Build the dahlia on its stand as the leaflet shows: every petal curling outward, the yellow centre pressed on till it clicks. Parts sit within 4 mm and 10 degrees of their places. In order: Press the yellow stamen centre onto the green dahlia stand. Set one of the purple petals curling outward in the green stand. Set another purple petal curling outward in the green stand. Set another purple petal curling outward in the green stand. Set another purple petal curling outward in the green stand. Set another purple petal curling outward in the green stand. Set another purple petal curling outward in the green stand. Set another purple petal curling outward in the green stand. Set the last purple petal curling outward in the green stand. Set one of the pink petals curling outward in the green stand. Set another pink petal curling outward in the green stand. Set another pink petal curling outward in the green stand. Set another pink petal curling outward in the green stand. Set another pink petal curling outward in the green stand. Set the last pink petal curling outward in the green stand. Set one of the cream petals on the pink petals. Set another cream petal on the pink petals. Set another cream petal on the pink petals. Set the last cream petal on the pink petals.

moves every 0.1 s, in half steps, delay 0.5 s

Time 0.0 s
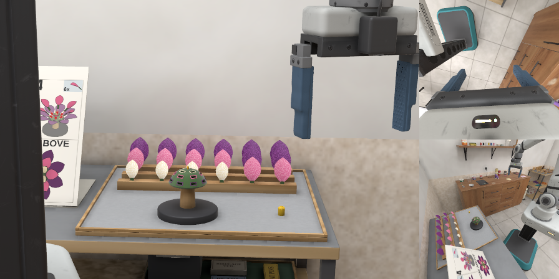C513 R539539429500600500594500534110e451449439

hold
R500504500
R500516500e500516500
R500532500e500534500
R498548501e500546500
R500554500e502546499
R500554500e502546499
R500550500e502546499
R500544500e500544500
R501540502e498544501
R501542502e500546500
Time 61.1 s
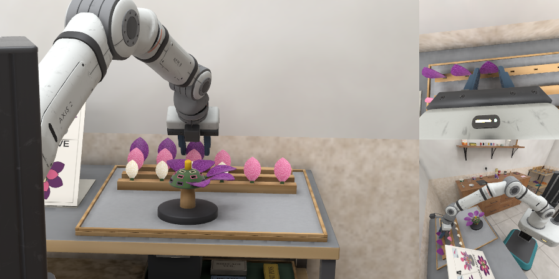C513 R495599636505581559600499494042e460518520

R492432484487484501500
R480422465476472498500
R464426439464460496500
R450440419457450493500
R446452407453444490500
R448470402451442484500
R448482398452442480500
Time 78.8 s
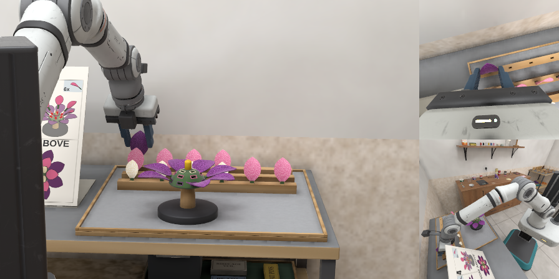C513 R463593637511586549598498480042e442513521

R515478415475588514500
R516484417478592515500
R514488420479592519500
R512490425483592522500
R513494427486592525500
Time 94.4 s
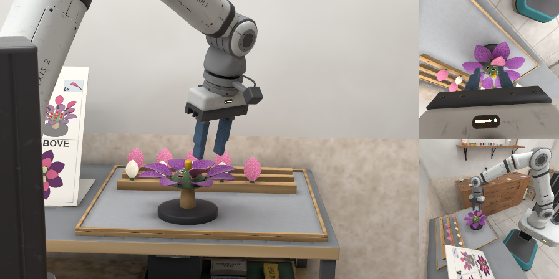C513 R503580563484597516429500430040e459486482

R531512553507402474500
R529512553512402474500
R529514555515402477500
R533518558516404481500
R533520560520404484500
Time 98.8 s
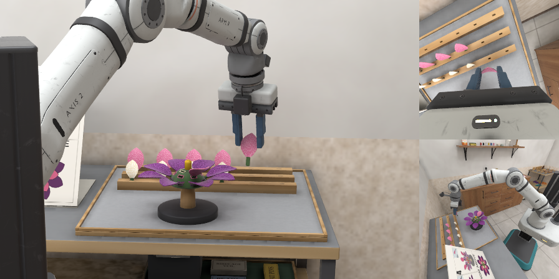C513 R523584598508598519591501458035e470511508

R463500426489574532500
R466514434494562528500
R469522452496546523500
R477528472497532516500
R486522490499520509500
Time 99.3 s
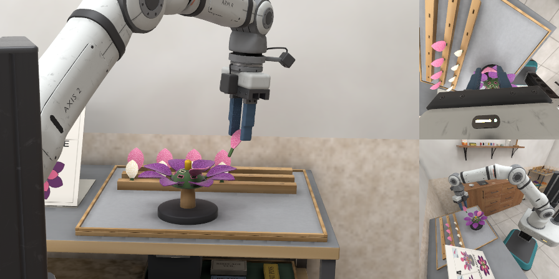C513 R515576577487599497533501406035e470505502

hold
hold
hold
hold
R500502500
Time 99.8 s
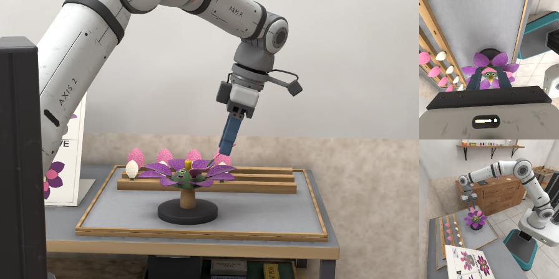C513 R509581567470595502496500400035e471499495

R497504499
R494508500499502503500
R491508499
R493510498499502503500
R493510498
R492510501
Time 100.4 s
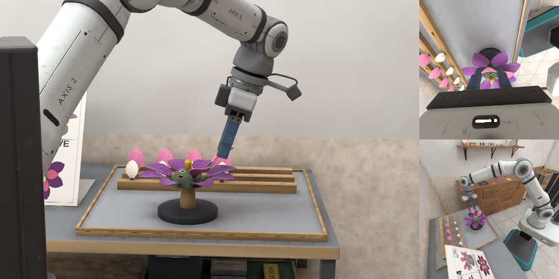C513 R508582567469595502495500400035e471499495

R492508501
R492506501
R492508501
R492508501
R492508501
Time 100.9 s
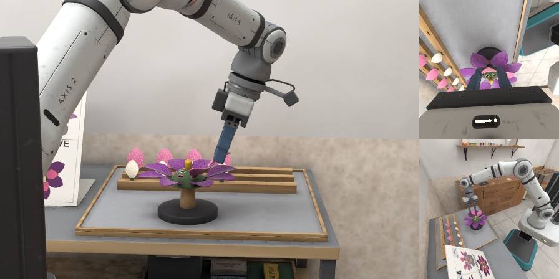C513 R506584567468595502493500400035e471499495

R496506500
hold
R500500500
hold
R500500500500500500510
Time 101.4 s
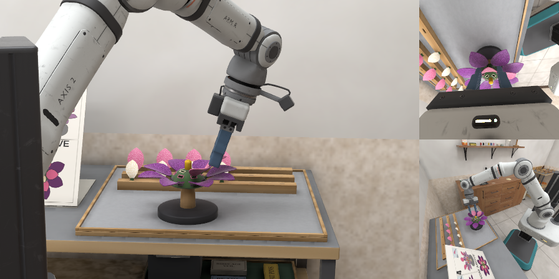C513 R504586567468595502493500400035e470499495

R500500500500500500505
hold
R504488499
R509472501499498498500
R514456514502486493500
R515448535501468485500
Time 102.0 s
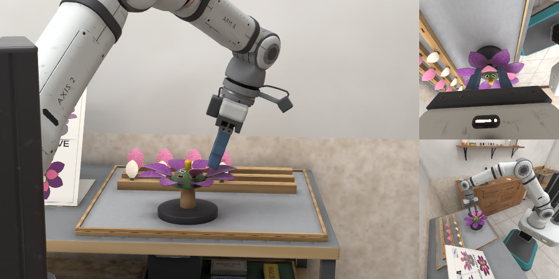C513 R504586567468595502493500400042e470499495

R514458565502446478500
R512478587506430470500
R510498599511422468500
R507508598517418466500
R506516596522416468500
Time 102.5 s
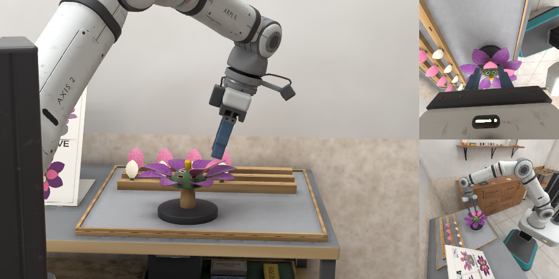C513 R506580568471596501499500400040e469499495

R508524593525416471500
R507530591529418476500
R504538590533418481500
R503544582533426485500
R504548573529438491500
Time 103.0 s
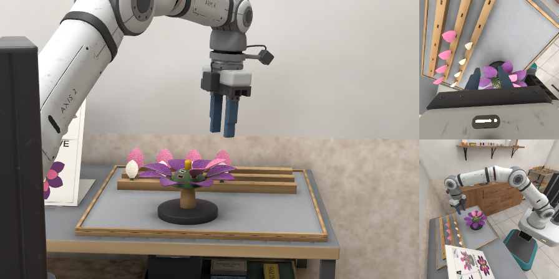C513 R509578592500600500564500423040e465509510

R504546554522454496500
R503540535516468498500
R502526516510484498500
R500512506504494500500
R500502500
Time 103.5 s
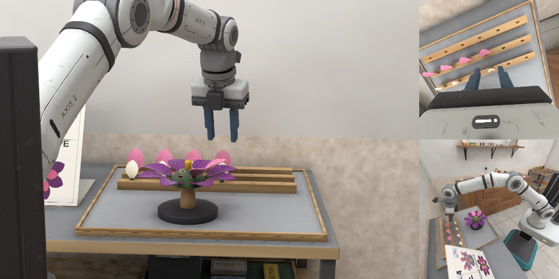C513 R510587614506596528598500478040e465515515

R500500500500500500500
hold
R500500500
R500502500500500500506
R499510503
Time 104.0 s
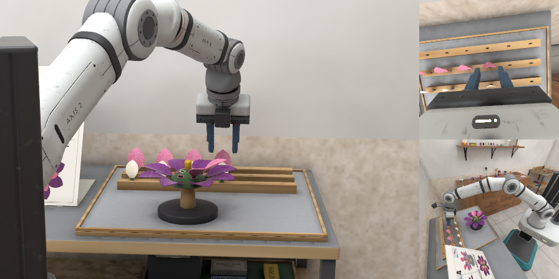C513 R510593619502593536600500493040e467518516

R498520507
R499526509
R501524508
R501520508
R500518506
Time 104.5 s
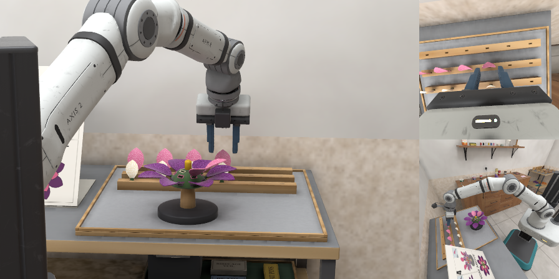C513 R510593619502593536600500494040e467518516

hold
hold
hold
hold
R500500500500500500486
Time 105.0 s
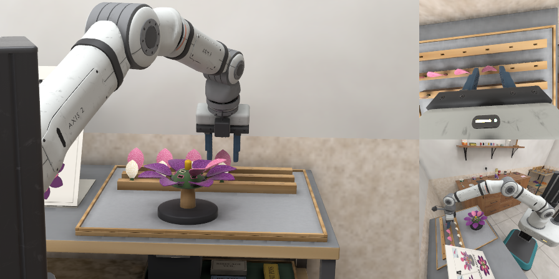C513 R510599621502593536600500494046e468522518

hold
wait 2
R500498500
R500484500
R500464500500500500496
R499438485490508502500
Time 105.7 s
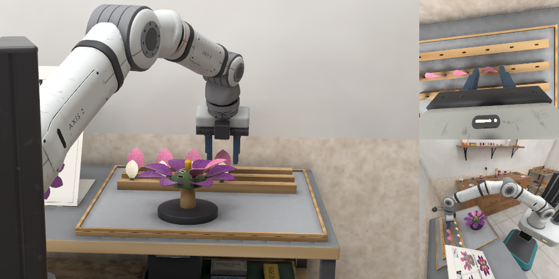C513 R510600621502593536600500494042e468522519

R494420466477518502500
R488416436462528506500
R482424406450536510500
R479444384446542514500
R474462375442542518500
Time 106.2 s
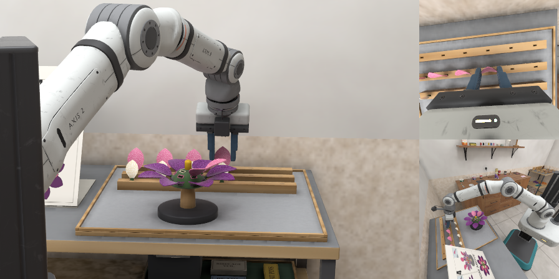C513 R510596621502593535600500493035e467521518

R474486381450538519500
R475508396458532520500
R479524422472524515500
R483530451481514512500
R489524476489508506500
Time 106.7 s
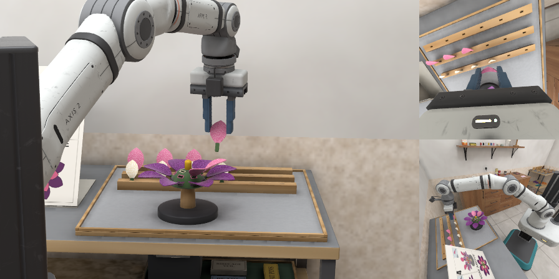C513 R507579604501600505595501469035e466518517

hold
hold
R500500500
hold
hold
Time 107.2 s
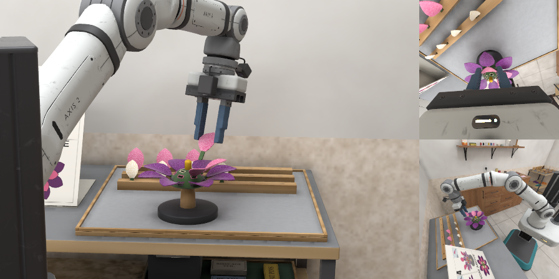C513 R501580582485596476585500447035e467514514

R499504496500502500500
R498508494500504500500
R497510493499504498500
R495510493
R495508493
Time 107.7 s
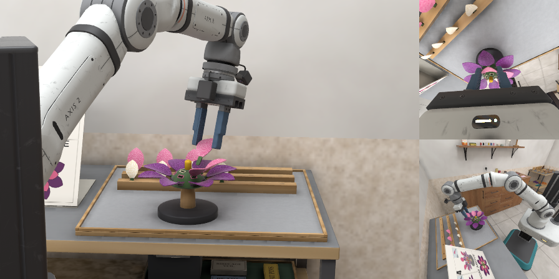C513 R501582581483595474584500445035e467514514

R495508493
R495508493
R495508493
R495508493
R495508493
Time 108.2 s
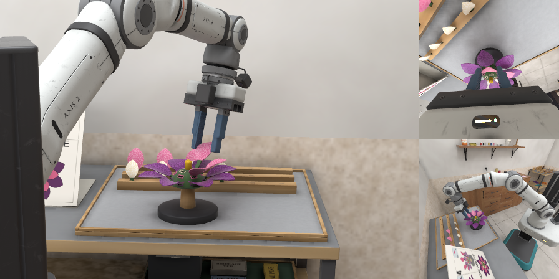C513 R500583579484595475582499443035e467513513

R495508493
hold
hold
hold
R500500500501500502510
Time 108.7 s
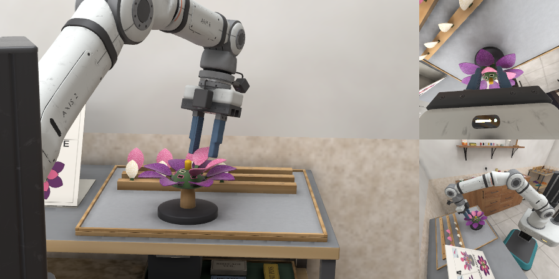C513 R499586578484595474583499444035e466511511

R500500500501500502505
hold
hold
R500496500
R504482505
R505468518503498497500
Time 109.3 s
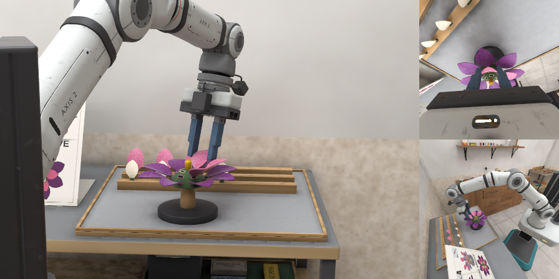C513 R499587577483595475583499444035e466511511

R502468544512488491500
R493480571525478486500
R488500597538466481500
R485514608548460480500
R482526611554456479500
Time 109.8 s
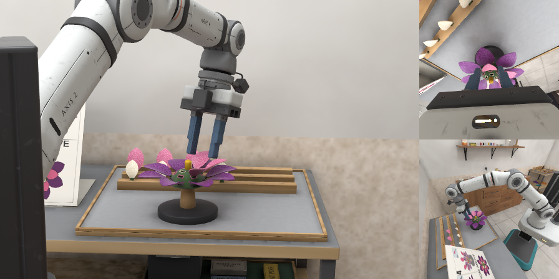C513 R499584578483595475583500444040e466511511

R483532607556456483500
R487536595549462488500
R491536578540470493500
R493534556529480498500
R496528534517488500500
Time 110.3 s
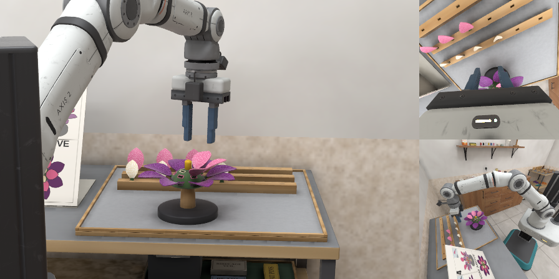C513 R497583598500600500594500465040e461511514

R499516515508494499500
hold
hold
hold
R500510504500500500506
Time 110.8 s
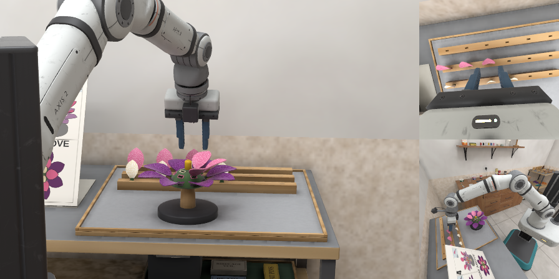C513 R494592618503594534600500492040e459511514

R500520506
R499526509
R500526511
R499522509
R501518508
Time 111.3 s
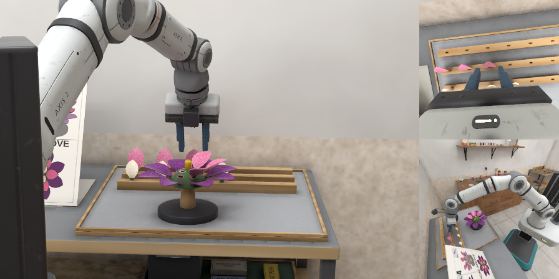C513 R494593619502593536600500493040e459512515

R501510504
hold
hold
hold
hold
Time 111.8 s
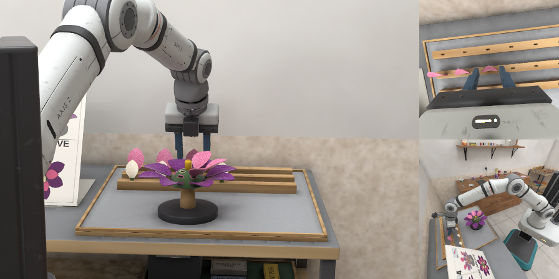C513 R494599622502593536600500493046e459515518

R500500500500500500486
hold
hold
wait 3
R499496498500500500496
R499478498
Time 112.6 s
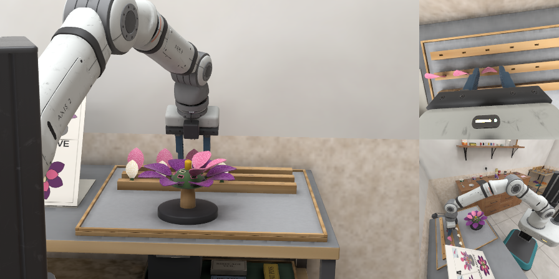C513 R494600622502593536600500493040e460516518

R499456496498498501500
R495430481485490501500
R489418459472478500500
R479418427458466497500
R471430400448458494500
R466448382443456490500
R468466377443456485500
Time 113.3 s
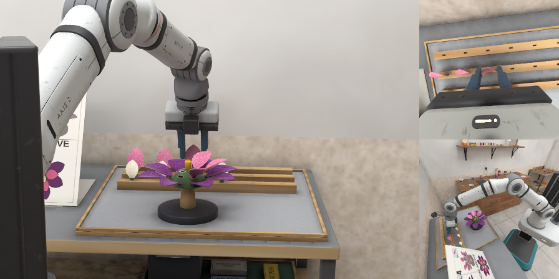C513 R494595621502594535600500494035e459514517

R476492385451462484500
R483512399460468485500
R493526430472478489500
R499530458483486494500
R504520481
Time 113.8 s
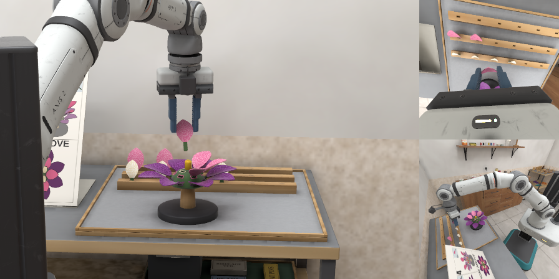C513 R488578600502600497597499525035e454508514

R502510493497498499500
hold
R500500500
hold
R502502499499502498500
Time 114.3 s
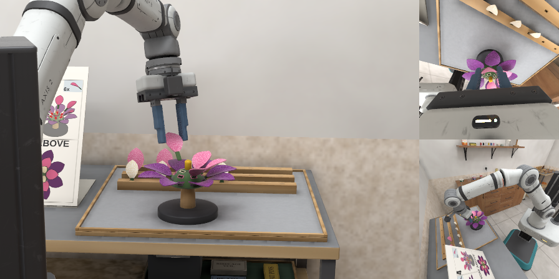C513 R485580582513596474590500545035e450503510

R500506496497502497500
R502510495497504497500
R504510494497504497500
R506510493
R503508492
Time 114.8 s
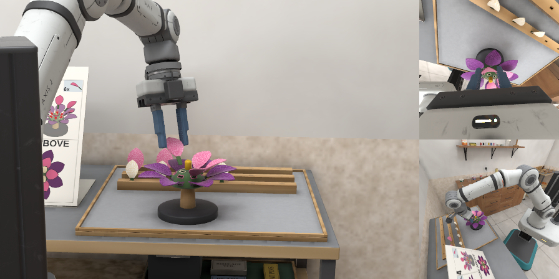C513 R485582582514595473589500545035e450503510

R503508492
R503506492
R503508492
R503508492
R503508492
